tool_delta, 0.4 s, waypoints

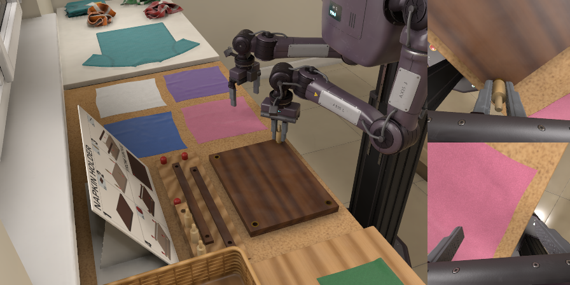R 74 753 1331, 0 100 0, 72 0 69, 110. L 167 766 1092, 0 100 0, -90 0 44, 19. Base. Camera 814, -3 58 81, 100 5 0

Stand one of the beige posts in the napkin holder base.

R500500499 L500500503500500500481 B499500500
